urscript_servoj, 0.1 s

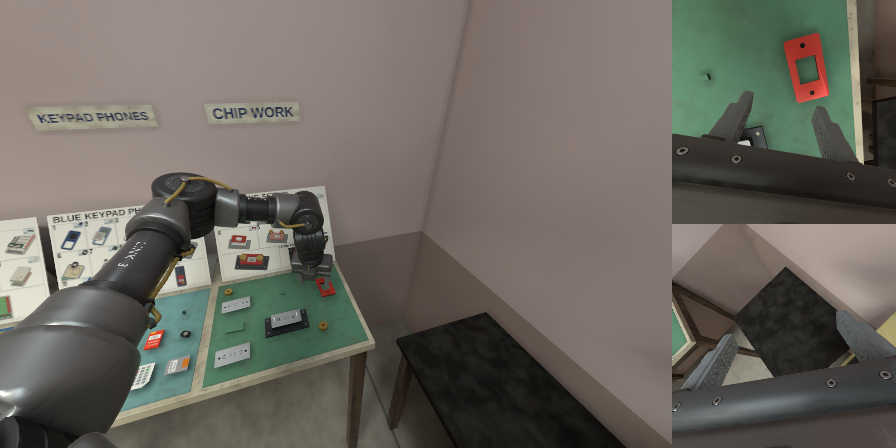R joints 96 86 -67 133 -68 -3 -48, 479 -417 292, 71 25 -66, 19 -97 -16, 110. L joints 99 36 -111 90 -70 -8 -20, 620 326 77, 25 11 -96, 30 -95 -3, 66. Torso joints 691. Base. Camera 133 37 609, 79 35 -50, 41 -91 0
servoj([1.6734, 1.5085, -1.1623, 2.3147, -1.1941, -0.0520, -0.8382]) # right
rq_move(0) # right
servoj([1.7310, 0.6252, -1.9452, 1.5644, -1.2263, -0.1400, -0.3404]) # left
rq_move(101) # left
set_torso([0.691])
set_base([0.000, 0.000, 0.0000])

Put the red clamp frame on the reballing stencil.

servoj([1.6700, 1.5104, -1.1649, 2.3156, -1.1884, -0.0545, -0.8406]) # right
servoj([1.7041, 0.4953, -1.9627, 1.3956, -1.2637, -0.1666, -0.0622]) # left
set_torso([0.692])
set_base([0.000, 0.000, -0.0004])
